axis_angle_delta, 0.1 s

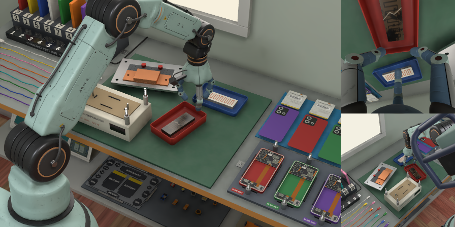R 520 -127 70, 0 0 -100, 79 62 0, 58, tips 0 -37 146, 32 18 147, -32 18 147. Base. Camera -679 -787 1222, 63 40 -66, 52 -85 -2

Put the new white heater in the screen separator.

position: 4.8 -1.8 -0.4; rotation: 0.00 -0.02 -1.00 23.7; gripper: 5.8; thumb: 0.0 0.0 0.0; index: 0.0 0.0 -0.1; middle: 0.1 0.0 0.0
base: 0.0 0.0 0.0
